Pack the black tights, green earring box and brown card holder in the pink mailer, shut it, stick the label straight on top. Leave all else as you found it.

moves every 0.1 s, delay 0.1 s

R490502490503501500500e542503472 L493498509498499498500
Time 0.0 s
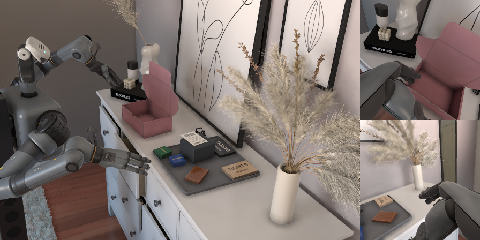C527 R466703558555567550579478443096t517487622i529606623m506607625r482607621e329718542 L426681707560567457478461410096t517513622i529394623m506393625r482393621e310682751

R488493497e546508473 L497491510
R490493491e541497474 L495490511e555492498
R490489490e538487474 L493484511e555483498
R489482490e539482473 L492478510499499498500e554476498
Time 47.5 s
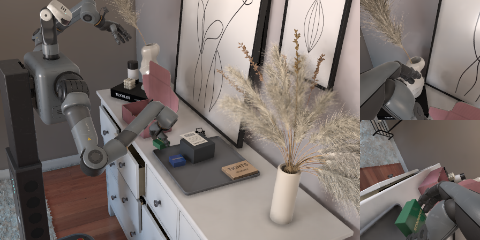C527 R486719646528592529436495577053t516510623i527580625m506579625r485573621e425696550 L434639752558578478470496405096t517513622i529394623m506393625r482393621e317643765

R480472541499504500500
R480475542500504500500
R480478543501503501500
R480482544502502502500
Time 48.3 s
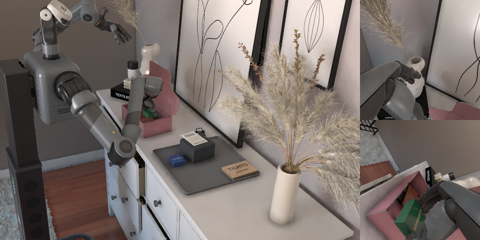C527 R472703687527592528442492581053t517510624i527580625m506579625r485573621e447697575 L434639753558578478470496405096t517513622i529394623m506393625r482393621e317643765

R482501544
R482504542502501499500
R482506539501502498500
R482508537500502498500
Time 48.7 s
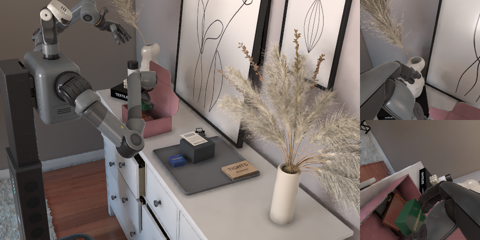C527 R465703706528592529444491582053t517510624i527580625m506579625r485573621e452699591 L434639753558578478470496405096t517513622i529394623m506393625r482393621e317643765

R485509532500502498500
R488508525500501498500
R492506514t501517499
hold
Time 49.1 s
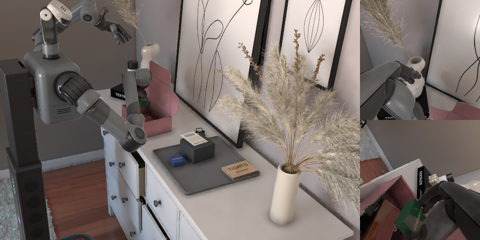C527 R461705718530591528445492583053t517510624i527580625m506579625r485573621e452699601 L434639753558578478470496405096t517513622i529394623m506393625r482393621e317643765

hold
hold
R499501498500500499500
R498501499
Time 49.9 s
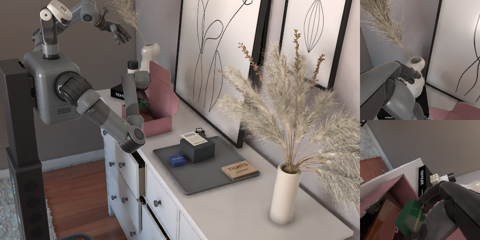C527 R461711718530591529445492583053t517510624i527580625m506579625r485573621e450702600 L434639753558578478470495405096t517513622i529394623m506393625r482393621e317643765

R498535499
R498529499
R498521499
R497515498
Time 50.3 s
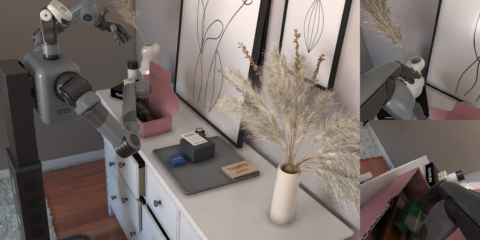C527 R461723718530591529445492583053t517510624i527580625m506579625r485573621e446705597 L434639753558578478470496405096t517513622i529394623m506393625r482393621e317643765

R497509498
R498505499
hold
hold
hold
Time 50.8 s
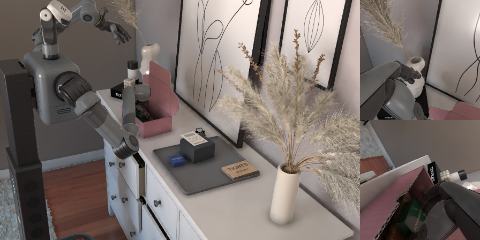C527 R461725718530591529445492583053t516510624i527580625m506579625r485573621e446706597 L434639752558578478470496405096t517513622i529394623m506393625r482393621e317643765

R499501499t501508500i500495500m500497500 L491490502494495494500t500495501i499505501m500506500r501506500
Rt501500500i500499500m500499500 L492500505487489494500t500489502i499511501m500511500r501511500
R499501499t500499500i500501500m500501500r500501500 L494508508482484494500i499512501m500512500r501512500
R498500499t500499500i500502500m500502500r500502500 L495514510478481495500t500488500i499512500m500512500r501512500
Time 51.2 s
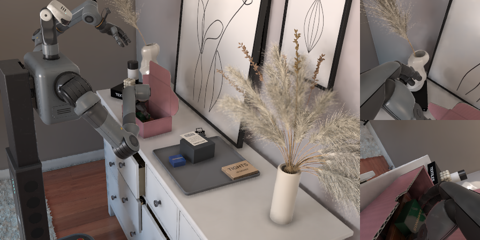C527 R461725718530591529445492583056t517508624i527581625m506580625r485573621e446706597 L435645754562574473485478404083t517504624i528404625m506403625r483403621e318644765

R498497499t500499500i500502500m500503500r500503500 L495518510476479495500t500489500i499512500m500512500r501512500e523509508
R498493498t500498500i500503500m500503500r500504500 L496520509476478496500t500489500i499511500m500512500r501512500e525510509
R499485497500500498500t500493500i501508500m500509500r499512500 L496522509477477497500t500488500i499512500m500512500r501512500e528516511
R500478496502499497500t500495500r499514500e511488514 L497524508477478497500t500488500i499512500m500512500r501512500e529520511
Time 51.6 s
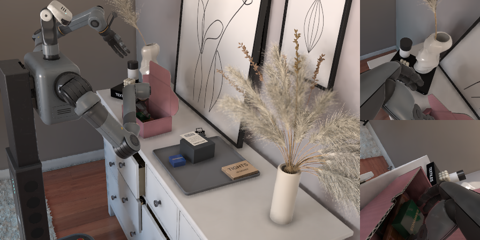C527 R461721718531590529445492583063t517505624i527585625m506585625r485579621e447704597 L437657757572563470514445418056t517490624i527419625m506418625r484418621e318644766

R503473492504498494500t500498500r499512500 L498524508477478497500t500490500i499510500m500511500r501511500e529522511
R507469488505497490500 L499522508477477498500t500491500m500505500r500505500e534524511
R512468483508496485500 L501520506477477498500t500498500m500504500r500503500
R516471478510494482500 L502520504476477498500t500497500i500501500
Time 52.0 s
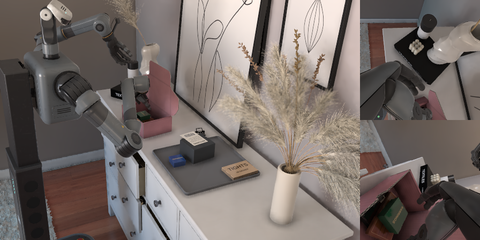C527 R465707713542582538440494580071t517503624i528590625m506590625r484590621e449701592 L440666760581553476537422449035t517480624i526428625m506427625r485428621e321648767

R519474474508491482500 L503518504476478498500i500502500
R522475472505489485500 L504516504476478498500t500493498i500505499m500503499
R525475472502488488500e518475487 L505515504476478499500t500499500i500500499m500501500
R526475471500487489500e518474491 L505514505476479500500i500498500m500499500e537525506
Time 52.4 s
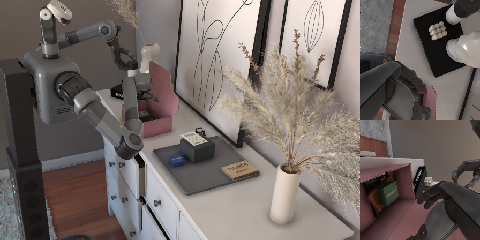C527 R475694702553567552428503569071t517503624i528590625m506590625r484590621e452693577 L444674761587547487547412493028t517475623i525432624m506430624r485428621e326657768

R527477471498485491500e519473497 L506513505475480500500
R529478472497484493500 L505511505475481500500m500499500
R530481475496483495500 L505510505474482502500
R531483477494482496500 L505509507473483502500
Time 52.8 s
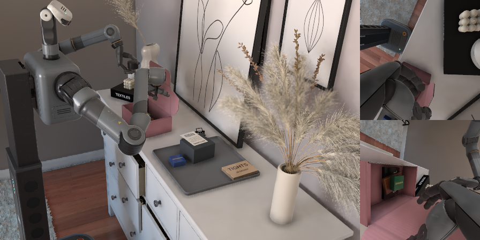C527 R487684690547564561415516550071t517503624i528590625m506590625r484590621e455682570 L448679762588547494546420539033t517478624i526429625m506429624r485428621e331664768

R532487480492481498500 L506509507473484503500
R532491483491480499500 L505509508472485504500
R529494487491479500500 L505508508472486505500
R525496490490478500500 L505507506473488505500
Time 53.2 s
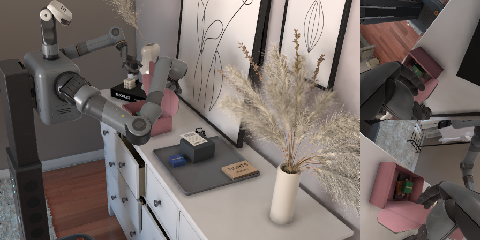C527 R500680683530571564405522520071t517503624i528590625m506590625r484590621e463673576 L451682765585553493538448577033t517478624i526429625m506429624r485428621e336671767

R520497493490480500500 L504504504476491505500
R513496496492483499500 L502503503481494504500
R503497498496489499500 L499501500489497502500
R495497500499495498500
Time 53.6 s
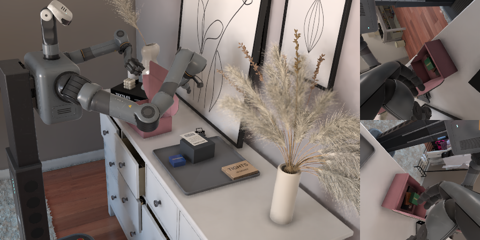C527 R508681681513579560402521494071t517503624i528590625m506590625r484590621e468667587 L454684768581557487532476592033t517478624i526429625m506429624r485428621e341675765

hold
L496498494501501498500
hold
L498499496
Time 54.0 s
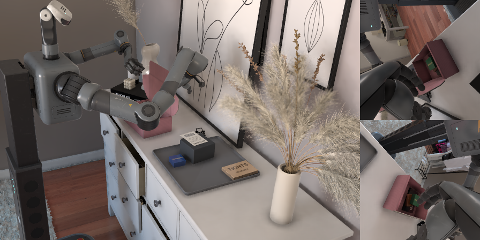C527 R508680680514579560402521495071t517503624i528590625m506590625r484590621e468667587 L453684767581557487532476592033t517478624i526429625m506429624r485428621e341675765

hold
hold
hold
R490496502
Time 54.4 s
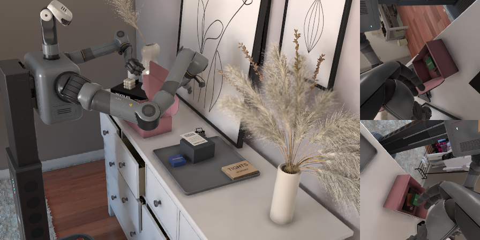C527 R508681680514579559402521495071t517503624i528590625m506590625r484590621e468667587 L454684768581557487532476592033t517478624i526429625m506429624r485428621e341675765

R491496502
hold
hold
R488500504t500504500i500495500m500495500r501494500 L499501491t500497499i500501500r500501500
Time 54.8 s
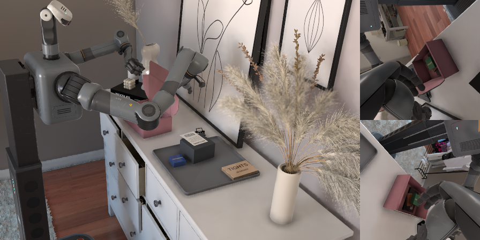C527 R509681681514579559402521495071t517503624i528590625m506590625r484590621e468667588 L454684768581557487532476592033t517478624i526429625m506429624r485428621e341675765

R485504506t500510500i499489500m500489500r501489500 L502505487t500493499i500503500m500502500
R484508508t500510500i499489500m500488500r501488500 L504508484t500498500i500501500m500501500r500501500
R485510509t500510500i499489500m500488500r501488500 L504509484t500495500i500502500m500501500
R485510510t500509500i499489500m500489500r501490500 L504509484t500503500i500499500
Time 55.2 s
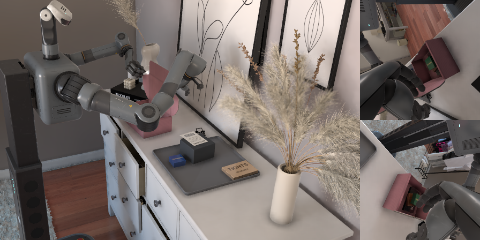C527 R506685683514579560402522495048t517513624i526578625m506578625r485577621e468669588 L456688763581557487532475591027t517474623i526431625m506430624r485429621e342677765

R485509509t500509500i499495500m500494500r500495500 L504508484t500503500
R486506508t500500499m500499500r500496500 L503506486i500499500
R487504506t501507499i500494499m500496499 L502505488
Rt500501500i500497500m500498500
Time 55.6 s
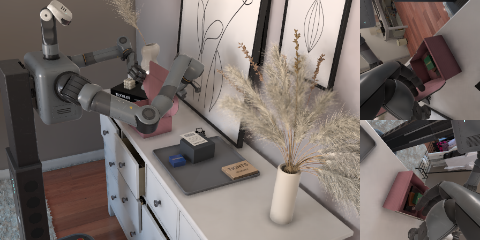C527 R505690686515579559403522495036t517520623i526572625m506571625r485571621e467672589 L458692759581557487532475591030t517476623i526430625m506430624r485429621e343679764

R490497502t500504500i500497500m500498500
Rt500511498i500494499m500497499
Rt500501500i500501500m500501500
Rm500501500
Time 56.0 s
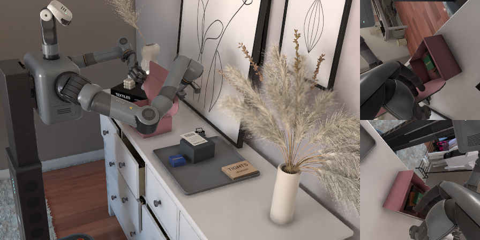C527 R505690687515579559402522495023t517528623i525566624m506568624r485570621e467672589 L458692759581557487532475591030t517476623i526430625m506430624r485429621e343679764

hold
L498498494
R490495500 L498497493
hold
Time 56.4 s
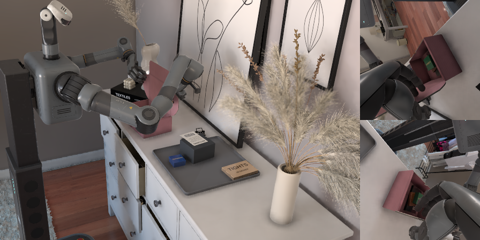C527 R504690687514579559402522495030t517523623i526570625m506570625r485570621e467672589 L459692758581557487532476591030t517476623i526430625m506430624r485429621e343679764

hold
hold
Rt500503500i500497500m500497500r500496500 Lt500497500i500503500m500503500r500504500
Rt500505500i500495500m500495500r500495500 Lt500496500i500505500m500505500r500505500
Ri500495500m500495500r500495500 Lt500496500r500505500
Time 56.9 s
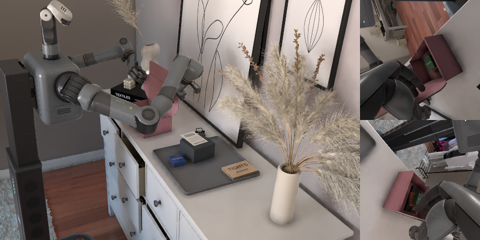C527 R504690686514579559402522495025t517526623i525567625m506567625r486567621e467672589 L459692758581557487532475591025t517474623i525432625m506432624r486432621e343679764

Rt500504500i500495500m500495500r500495500 Lt500496500i500505500m500505500r500505500
Rt500504500i500495500m500495500r500495500 Li500505500m500505500r500506500
Rt500504500i499495500m500495500r500495500 Lt500497500i500505500m500505500r501506500
Rt500504500i499495500m500495500r500495500 Lt500501500i500505500m500505500r500501500
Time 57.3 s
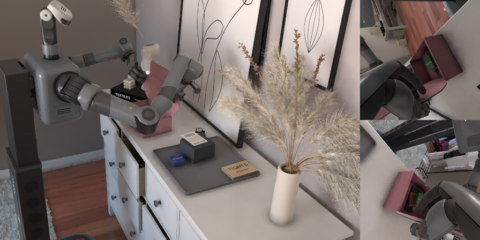C527 R504690686514579559403522495014t517531624i525561625m506561625r486561621e467672589 L459692758581557487532475591016t517471623i525438625m506438625r486438622e343679764

Rt500504500i499494500m500495500r500494500 L498498496500501499500i500505500m500505500
Rt500499500i499494500m500495500r500499500 Li500505500m500500499
Ri499494500m500495500 Li499505500m500499499
Ri500495500m500497500r500501499 Li499506500
